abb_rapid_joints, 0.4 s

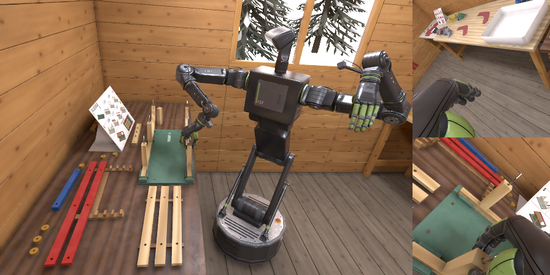R joints 97 49 -118 121 53 -89 127, 440 -259 155, -3 1 -100, 66 -75 -3, 19, tips 15 29 125, 24 63 125, 6 63 125, -10 43 56, -22 41 51. L joints 121 83 -71 115 89 -105 39, 360 400 488, 1 0 -100, -99 -17 -1, 96, tips 15 12 123, 21 -106 124, 4 -106 125, -13 -107 122, -28 -104 102. Torso joints 467. Base. Camera 1340 408 831, -74 -47 -48, -56 82 7
T_ROB_R: MoveAbsJ [97.3,48.6,-117.8,120.6,53.1,-89.1,126.6], vmax, fine, tool0;
T_ROB_R: g_MoveTo 19.3;
T_ROB_R: Set_thumb [15.1,28.6,124.7];
T_ROB_R: Set_index [24.0,63.3,124.9];
T_ROB_R: Set_middle [6.1,62.5,125.5];
T_ROB_R: Set_ring [-9.8,42.9,55.5];
T_ROB_R: Set_little [-21.7,41.5,50.8];
T_ROB_L: MoveAbsJ [121.2,82.8,-71.2,114.6,89.5,-105.1,38.8], vmax, fine, tool0;
T_ROB_L: g_MoveTo 96.0;
T_ROB_L: Set_thumb [15.1,12.0,123.1];
T_ROB_L: Set_index [21.1,-105.7,124.2];
T_ROB_L: Set_middle [4.0,-106.2,125.3];
T_ROB_L: Set_ring [-12.5,-106.9,121.5];
T_ROB_L: Set_little [-28.1,-104.4,102.2];
Set_torso [466.6];
Set_base [0.0,0.0,0.0];

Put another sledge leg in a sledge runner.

T_ROB_R: MoveAbsJ [97.0,48.5,-117.9,120.4,52.8,-88.9,126.6], vmax, fine, tool0;
T_ROB_R: g_MoveTo 24.0;
T_ROB_R: Set_thumb [15.0,24.9,124.6];
T_ROB_R: Set_index [23.7,66.4,124.8];
T_ROB_R: Set_middle [6.2,65.6,125.1];
T_ROB_R: Set_ring [-9.9,43.2,55.2];
T_ROB_R: Set_little [-21.0,40.6,51.6];
T_ROB_L: MoveAbsJ [121.2,82.7,-71.2,114.5,89.5,-105.1,38.8], vmax, fine, tool0;
Set_base [0.1,0.0,0.0];
